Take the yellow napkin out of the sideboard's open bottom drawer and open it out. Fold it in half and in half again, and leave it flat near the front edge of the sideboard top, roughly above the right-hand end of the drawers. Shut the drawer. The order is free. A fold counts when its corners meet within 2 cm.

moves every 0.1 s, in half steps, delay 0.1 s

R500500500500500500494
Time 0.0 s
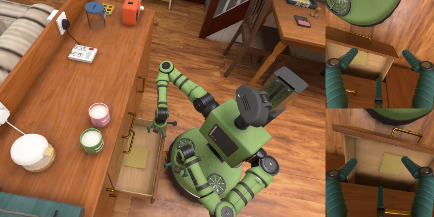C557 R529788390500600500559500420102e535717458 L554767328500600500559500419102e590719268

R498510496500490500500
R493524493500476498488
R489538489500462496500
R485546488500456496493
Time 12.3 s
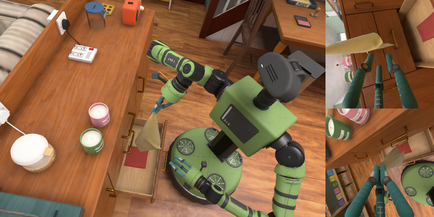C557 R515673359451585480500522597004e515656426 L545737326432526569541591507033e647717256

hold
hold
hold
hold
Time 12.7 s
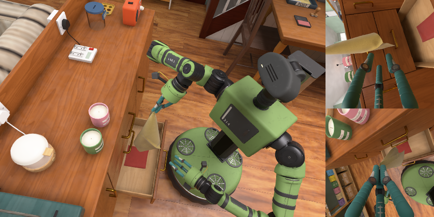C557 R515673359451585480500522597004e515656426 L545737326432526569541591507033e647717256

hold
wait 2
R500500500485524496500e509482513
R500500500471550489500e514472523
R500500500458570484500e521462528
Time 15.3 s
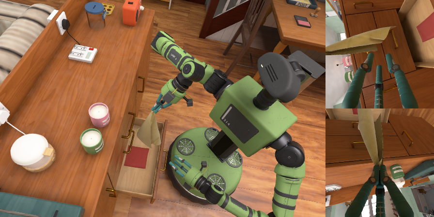C557 R514673359451585481544505410004e519648432 L545737326432526569541591507033e647717256

hold
hold
hold
hold
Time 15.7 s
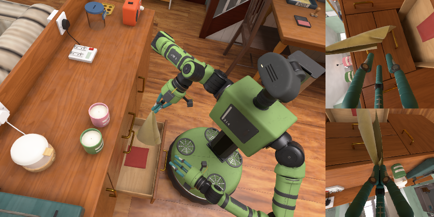C557 R514673359451585481543505410004e519648432 L545737326432526569541591507033e647717256

hold
hold
hold
hold
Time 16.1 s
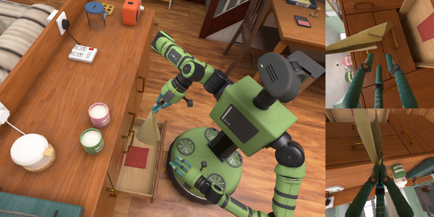C557 R514673359451585481543505410004e519648432 L545736326432526569541591507033e647717256

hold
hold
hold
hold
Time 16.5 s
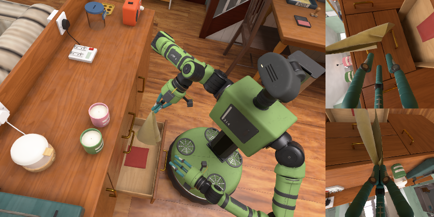C557 R514673359451585481543505410004e519648432 L545736326432526569541591507033e647717256

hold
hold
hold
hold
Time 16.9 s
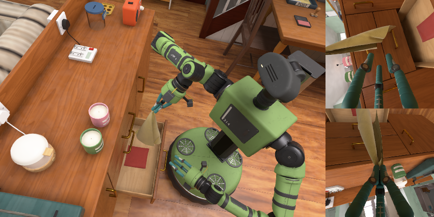C557 R514673359451585481543505410004e519648432 L545736326432526569541591507033e647717256

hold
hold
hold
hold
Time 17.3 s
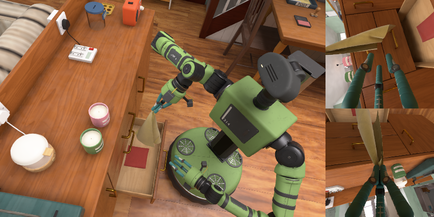C557 R514673359451585481543505410004e519648432 L545737326432526569541591507033e647717256

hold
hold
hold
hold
